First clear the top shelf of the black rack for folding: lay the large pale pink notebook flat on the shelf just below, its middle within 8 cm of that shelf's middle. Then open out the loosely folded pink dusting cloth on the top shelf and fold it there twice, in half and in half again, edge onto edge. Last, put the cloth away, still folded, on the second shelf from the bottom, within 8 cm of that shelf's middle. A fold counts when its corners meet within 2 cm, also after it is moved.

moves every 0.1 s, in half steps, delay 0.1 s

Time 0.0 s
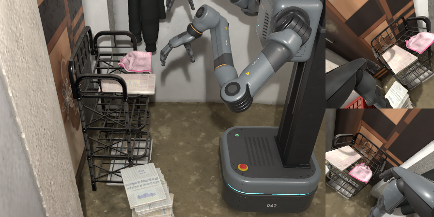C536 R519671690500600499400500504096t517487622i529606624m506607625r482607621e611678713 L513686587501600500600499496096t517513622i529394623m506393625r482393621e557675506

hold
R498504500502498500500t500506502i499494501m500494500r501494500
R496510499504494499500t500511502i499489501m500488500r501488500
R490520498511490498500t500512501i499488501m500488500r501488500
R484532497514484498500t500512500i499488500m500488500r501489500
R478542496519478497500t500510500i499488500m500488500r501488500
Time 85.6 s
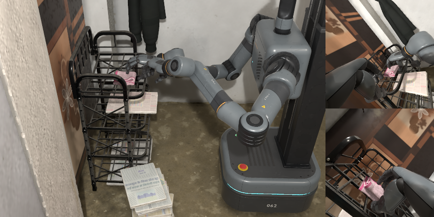C536 R461730631438579503421438503048t517515623i526579625m506579624r485579621e582745666 L488704583472591531560542432023t517473623i525433625m506433625r486433621e568691482

R496514499
R498510500
hold
R500502500
hold
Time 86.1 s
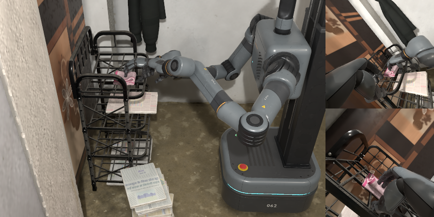C536 R459734631440580502420440503048t517515623i526579625m506579624r485579621e582745666 L488704583472591531560542432023t517473623i525433625m506433625r486433621e568691482

hold
Rt500503500i500497500m500498500r500497500
Rt500505500i500495500m500495500r500495500
Ri500495500r500495500
Rt500504500i499495500m500495500r501494500
Rt500503500i499495500m500495500r501494500
Rt500503500i499495500m500495500r501494500
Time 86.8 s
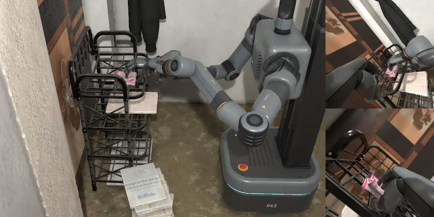C536 R459734631440580502420440503037t517520623i526573625m506573624r485573621e582745666 L488704583472591531560542432023t517473623i525433625m506433625r486433621e568691482

Rt500503500i499494500m500495500r501494500
Rt500504500i499494500m500495500r501494500
Ri499494499m500495500r501494499
Rt500504500i499493499m500495500r501494499
Rt500504500i499494500m500495500r501494500
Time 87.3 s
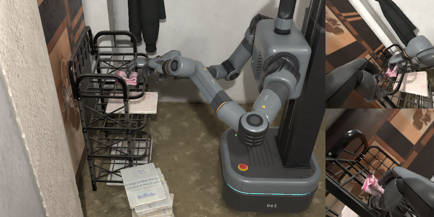C536 R459734631440580502420440503025t517524623i525565625m506566625r486563621e582745666 L488704583472591531560542432023t517473623i525433625m506433625r486433621e568691482

Rt500504500m500495500
Rt500505500i499494500m500495500r500495500
Rt500505500i499492499m500494500r501494500
Rt500505500i499491499m500494500r501494500
Rt500506500i500496499m500494499r501494499
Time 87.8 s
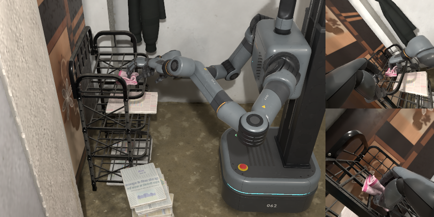C536 R459733631440580502420440503015t517529624i525561626m506560625r487556622e582745666 L488704583471591531560542432023t517473623i525433625m506433625r486433621e568691482

Rt500507500m500493499r501493499
R500504500500500498500t500508500m500492499r501493499
Rt500510498i499491498m500496498r500497499
Rt502525491i498482494m500491495r500496499
R502506500t504537483i498474490m500486493
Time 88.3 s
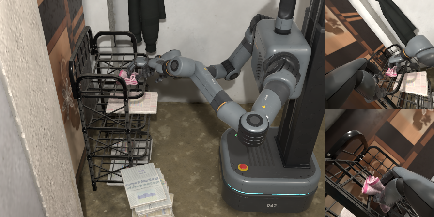C536 R459733631440580502420440503010t517532625i525559626m506557626r487551622e582745666 L488704583471591531560542432023t517473623i525433625m506433625r486433621e568691482

Rt505539480i498473488m500484492
hold
hold
hold
Rt506538481i498473488
hold
R502506500
Rm500483492
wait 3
R502506500
hold
hold
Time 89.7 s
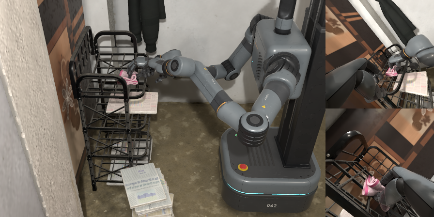C536 R460732631440580502420439503005t516535624i524557626m506557626r487550622e582745666 L488704583471591531560542432023t517473623i525433625m506433625r486433621e568691482

hold
R502502500500500502500
R504498501501500506500
R504492499502500513500
R504484499501500518500
R508476499500500524500i498473487
R514470500501500529500e527508507
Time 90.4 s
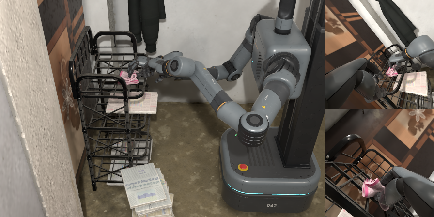C536 R460730631433574503426433503005t516535624i524557626m506557627r487549622e585746665 L488704583472591531560542432023t517473623i525433625m506433625r486433621e568691482

R522466500503500533500e530506517
R529466499503500533500e535510508
R533468497502498527500e539514495
R535470498502498523500t506538481e538512490
R529476499501500518500e526506500
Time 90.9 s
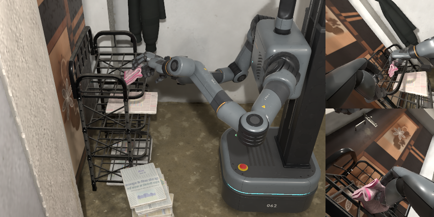C536 R466721631416554503446416502005t516536624i524557626m506558627r487549622e593749666 L488704583472591531560542432023t517473623i525433625m506433625r486433621e568691482

R516486499500500512500e514500511
R508492499
hold
hold
hold
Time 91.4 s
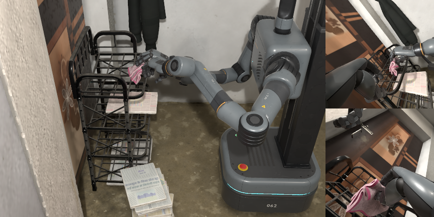C536 R470717631411546503454411502005t516537623i524557626m506558627r487549622e597749667 L488704583472591531560542432023t517473623i525433625m506433625r486433621e568691482

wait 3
R508496499501500504500
R518492499501500508500
R535488500500500512500
R549486498500500514500
R566494495502500514500
